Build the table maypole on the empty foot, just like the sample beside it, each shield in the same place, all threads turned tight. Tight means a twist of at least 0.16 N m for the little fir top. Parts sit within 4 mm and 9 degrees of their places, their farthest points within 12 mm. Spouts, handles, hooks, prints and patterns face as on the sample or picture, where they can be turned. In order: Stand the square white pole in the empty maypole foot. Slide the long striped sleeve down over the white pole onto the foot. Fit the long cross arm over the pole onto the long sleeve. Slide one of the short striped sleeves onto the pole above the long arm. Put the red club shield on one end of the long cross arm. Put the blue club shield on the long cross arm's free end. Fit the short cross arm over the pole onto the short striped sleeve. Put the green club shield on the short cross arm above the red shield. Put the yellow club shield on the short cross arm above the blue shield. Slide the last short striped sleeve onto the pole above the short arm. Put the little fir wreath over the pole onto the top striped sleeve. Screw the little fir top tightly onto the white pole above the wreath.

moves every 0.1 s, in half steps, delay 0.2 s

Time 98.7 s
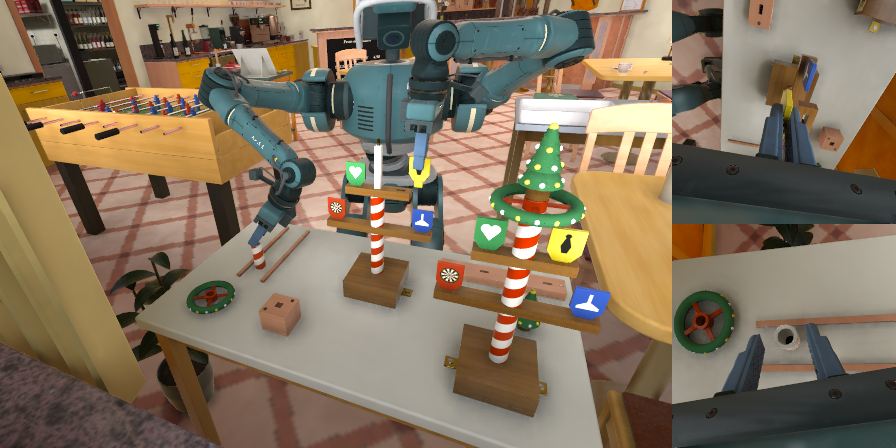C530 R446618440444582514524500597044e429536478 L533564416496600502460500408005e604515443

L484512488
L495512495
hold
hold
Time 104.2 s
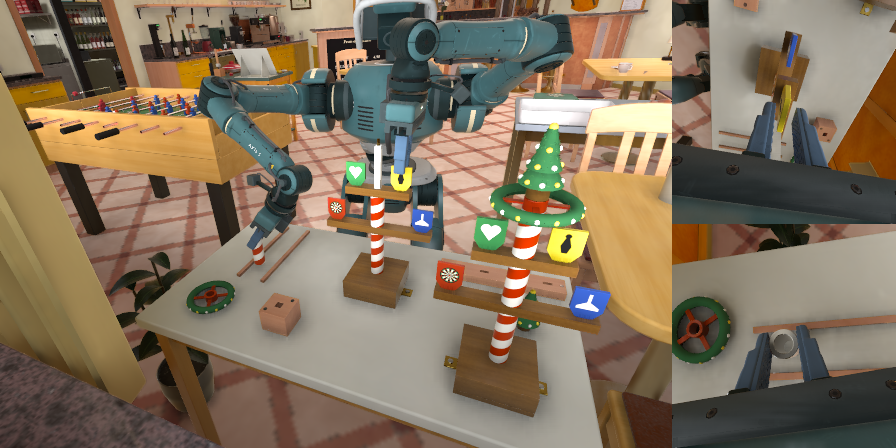C530 R444618441444582515526500596027e427539479 L528564412495600501461499408021e599517441

R526452495500470500500 L569512471500474498508
R529454494500464500500 L582534463500470498500
R531456494500462500500 L587552456500468498505
R531458494500462500500 L581564453499472496500
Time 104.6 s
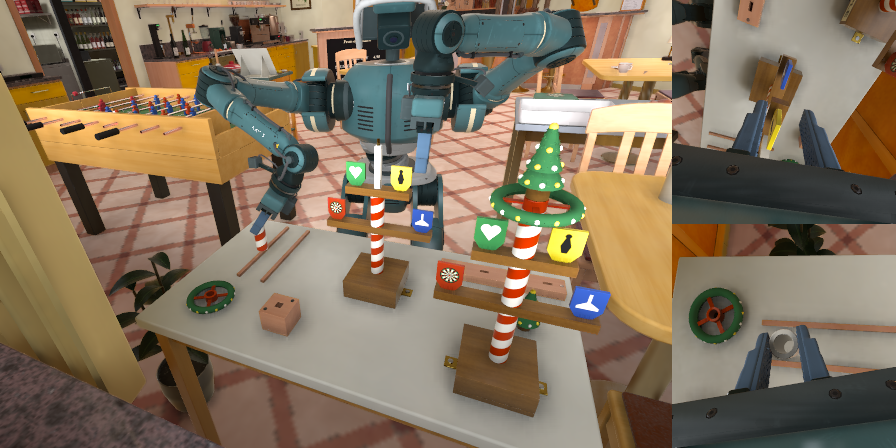C530 R448608440442582504507500600027e427533481 L541566406496600500477500403035e608518442

R533458492500462500500e505470509 L574572452499476496505
R533458492500462500500e506468511 L566580453500478498500
R533458492500462500500 L565582453500478498506
R535454491500460500500 L567582455500478498500
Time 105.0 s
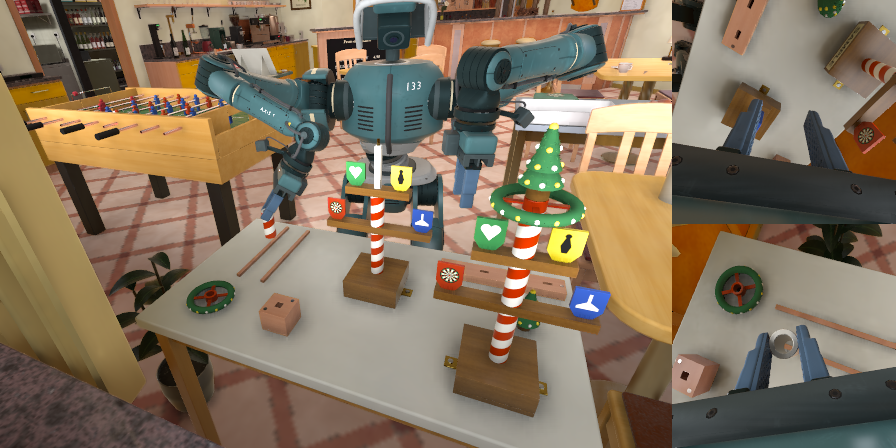C530 R455599439443581487479500598027e428527484 L556580396498600500495500400045e618525441

R535452489500462500500 L567578457500476498507e526532499
R535450487500462500500 L573578460500472498500e524530499
R535450487500462500500 L576576462500470498507
R535448487500460500500 L572574466500470498500
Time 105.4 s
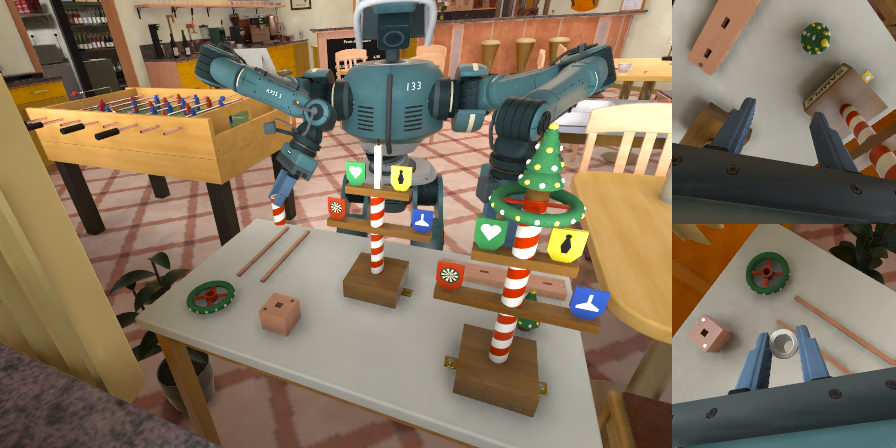C530 R462589437449581472452501588027e428522487 L571597387499600500514500401058e623532440

R535448487500460500500 L565570471500474498500
R536446485500462500500 L544558482500482498500
R536446485500462500500 L523540491
R536442483500462500500 L508520497500496500500
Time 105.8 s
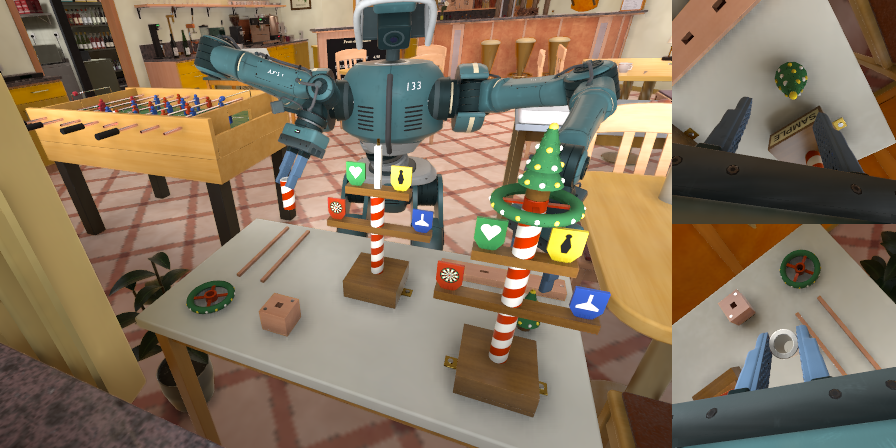C530 R470578434459581458429501570027e427518491 L583612381500600500531500405065e627540440

R536444485500462500500
R538444485500462500500e500484516 L498500500
R540444483500460498500e502486514
R544444482500460498500
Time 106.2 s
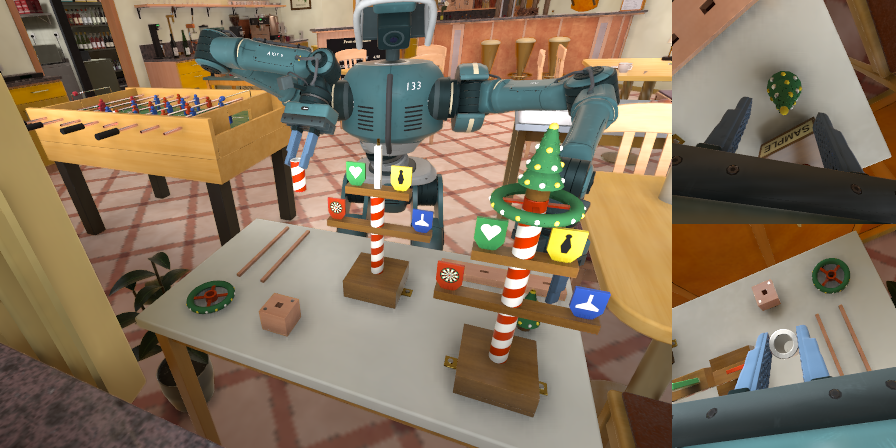C530 R478566431472581448412500547027e427515494 L584615380500600500533500406065e627541440

R544446482500462500500
R548448480500462500500
R550448479500460500500
R552450479500460500500
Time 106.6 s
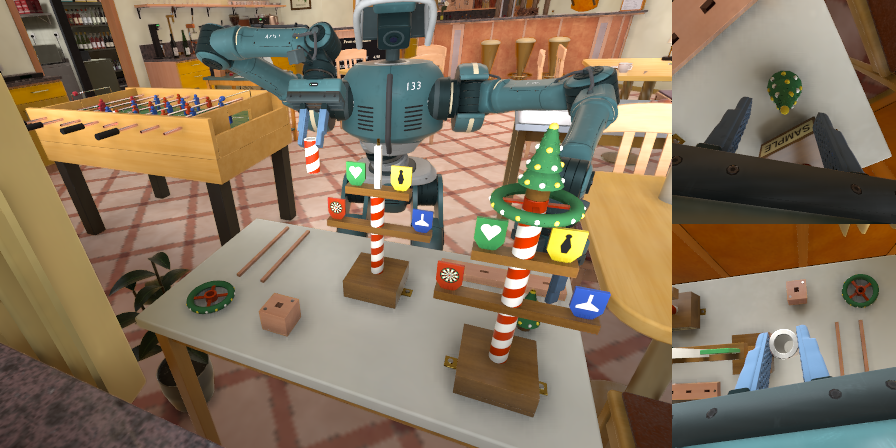C530 R488554427489581442402501521027e428513494 L584614380500600500533500406065e627541440

R554450479500460500500
R559454476500462500500e524490481
R563456474500462500500e529490476
R567456471498460498500e533494472
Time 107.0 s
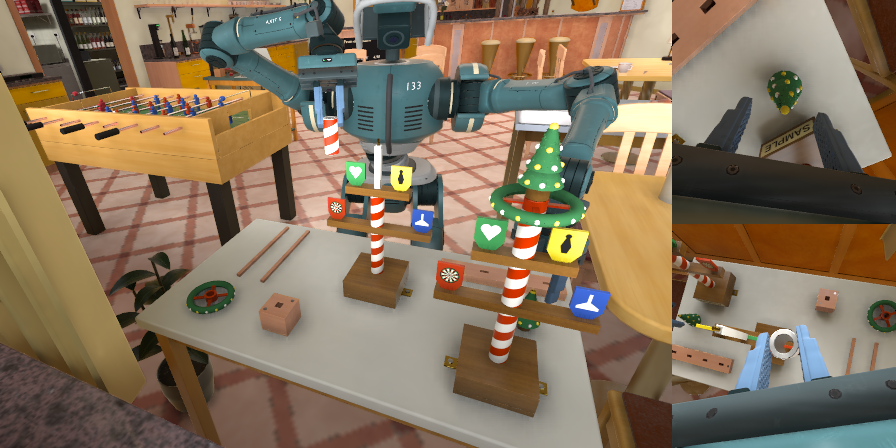C530 R499543422505581442400501492027e432512491 L584614380500600500533500406065e627541440

R567460471500460498500
R561468474500464500500
R555476477500468500500
R538490485498478500500
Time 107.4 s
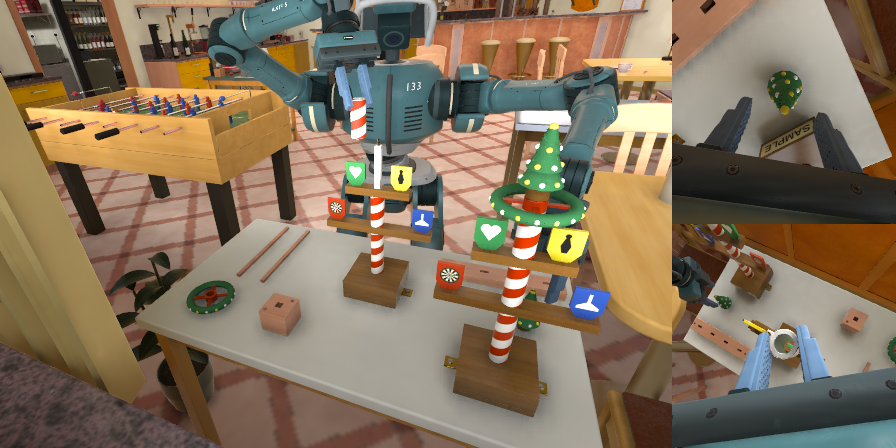C530 R513535417522581445407501464027e439511484 L584614380500600500533500406065e627541440

R519504491498488498500
R508506497
hold
hold
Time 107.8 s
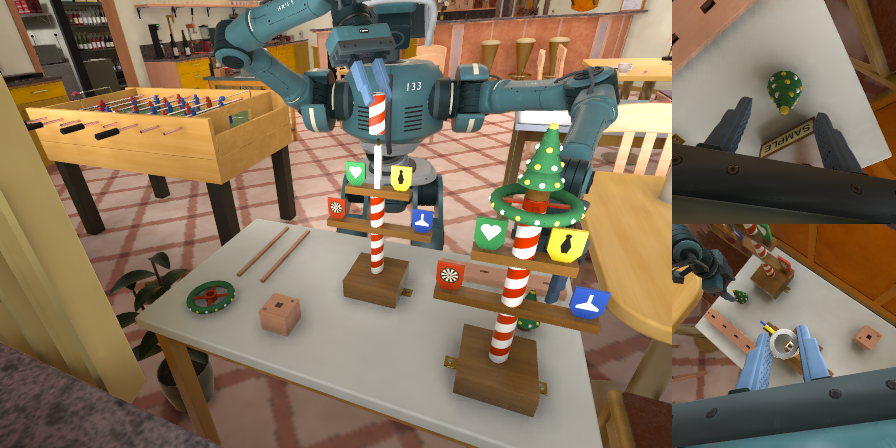C530 R518534414528580447411501454027e442513480 L584614380500600500533500406065e627541440

hold
R500510500
R502522500502502500500
R502528498
R500524498e494502501
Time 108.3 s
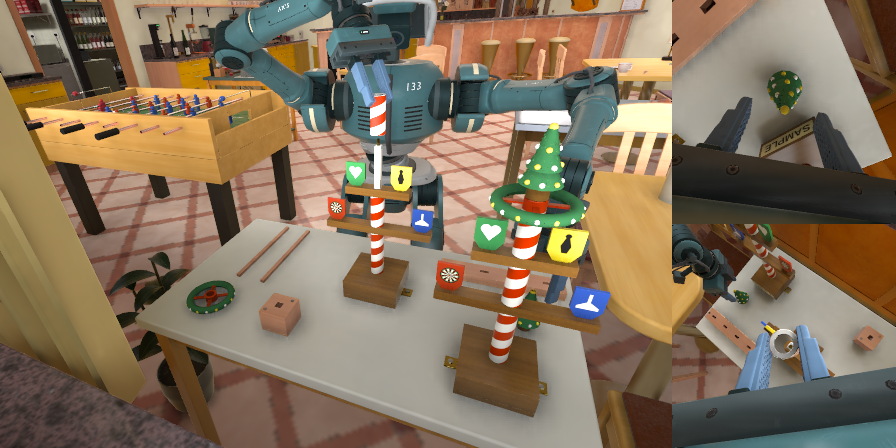C530 R519535414528580447411501455027e442513480 L584614381500600500533500406065e627541440

R500520500
R500516502
R500512500
hold
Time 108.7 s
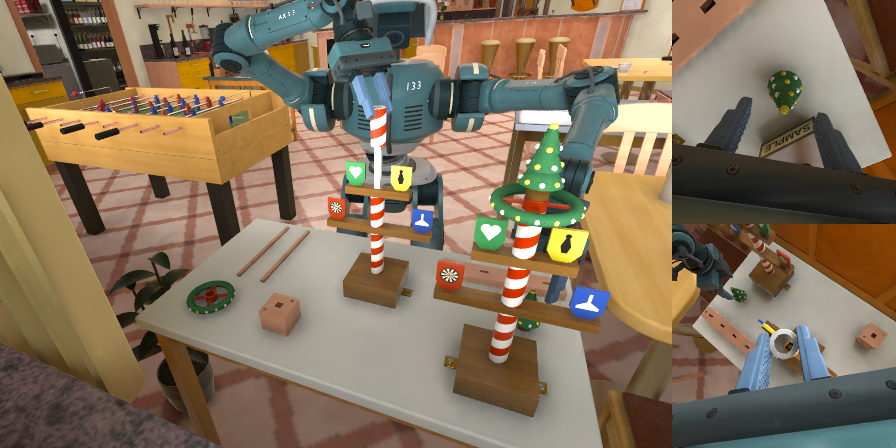C530 R519540414528580447411501455027e441514480 L584614381500600500533500406065e627541440

L500500500
hold
R500502500
R500512500
R500526500
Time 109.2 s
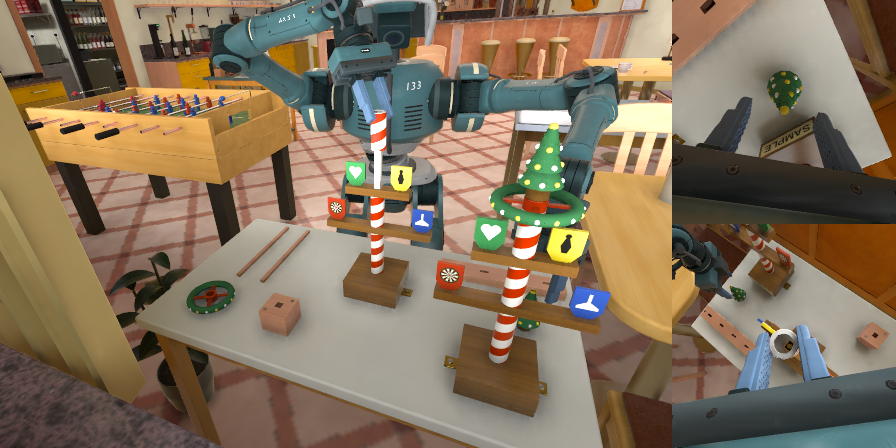C530 R519541414528581448411501455027e441514480 L584615380500600500533500406065e627541440

R498546500
R498562502
R498568502e487522496
R498562500e490518497
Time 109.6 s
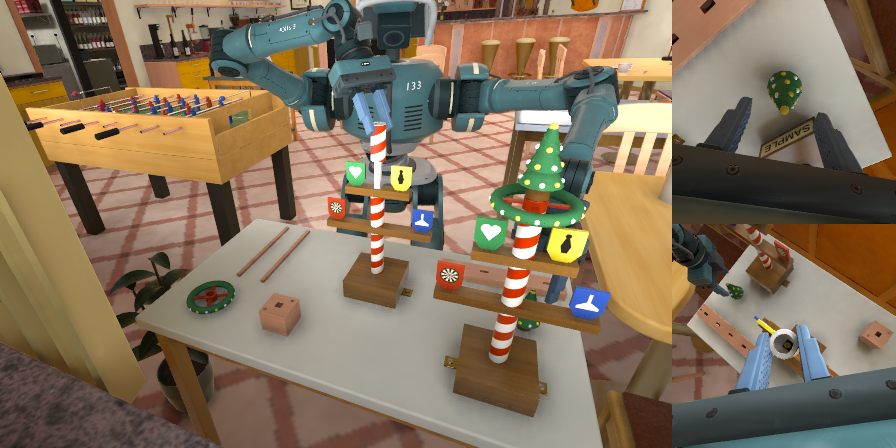C530 R519551414527581448411501455027e439518479 L584615380500600500533500406065e627541440

R500546500e494514497
R500530500
R500514502
hold
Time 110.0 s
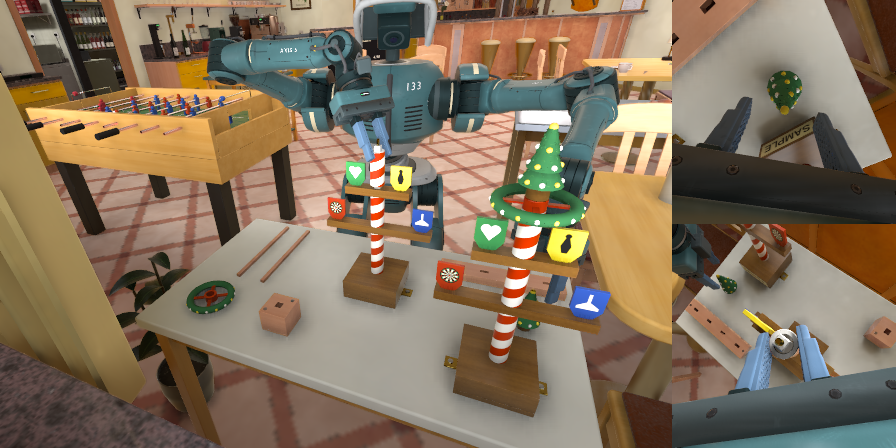C530 R518561414528581448411502455027e437521478 L584615380500600500533500406065e627541440

R500502500
hold
R500502500500500500513
hold
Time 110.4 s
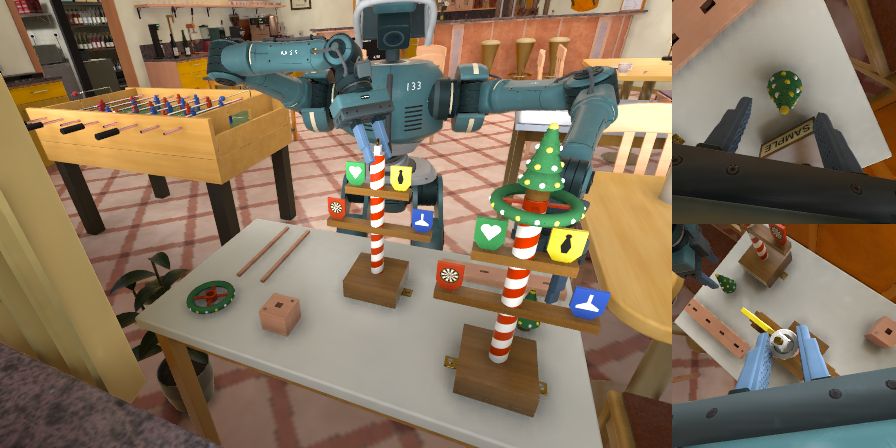C530 R518561414528580447411501455027e437521478 L584614380500600500533500406065e627541440

hold
hold
R498498502
R494490513
R487480524
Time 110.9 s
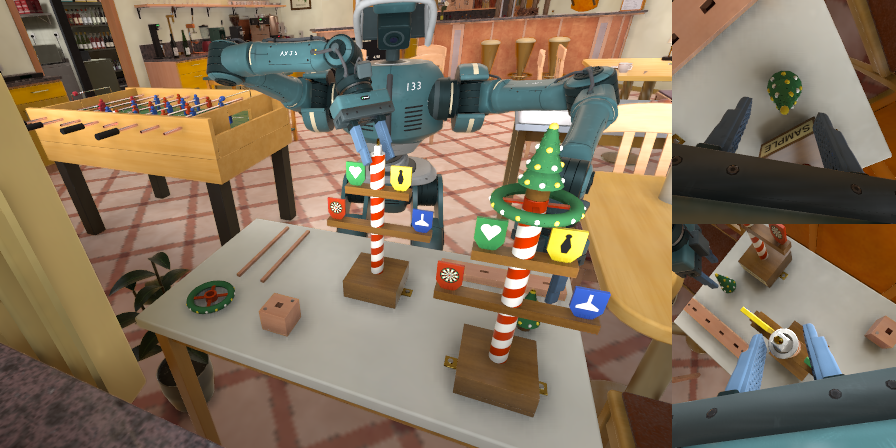C530 R518561415528580447411501455040e437521478 L584615380500600500533500406065e627541440

R480476533
R473478538502502500500
R452500536504508501500
R432522533506516503500e457508542
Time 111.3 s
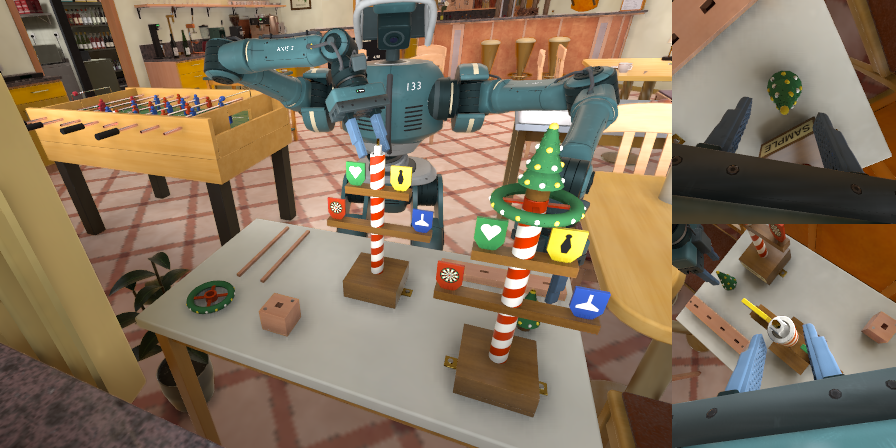C530 R515557420528580447410501455040e432520483 L584615380500600500533500406065e627541440

R415542529508520503500e452516549
R407554526508524503500
R403564515511526505500
R404568504513530504500
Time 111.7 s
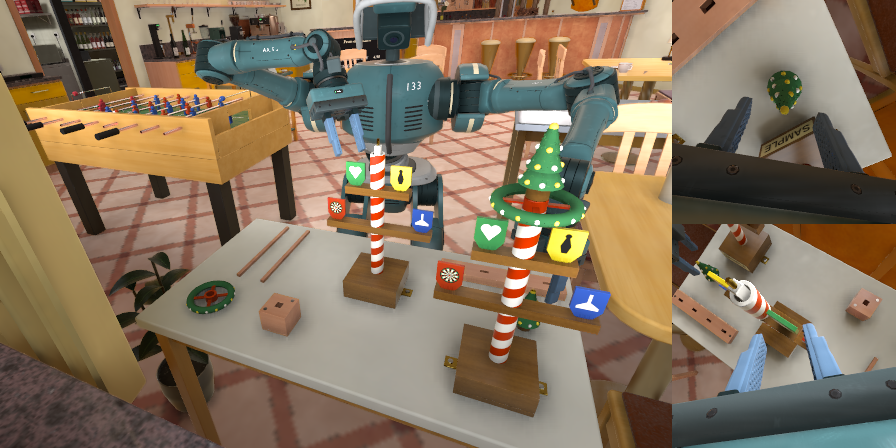C530 R500563427520583448406502466040e422524493 L584615380500600500533500406065e627541440

R406572492513532504500
R411574485512532502500e480528517
R413576479514532502500
R416574475514532500500
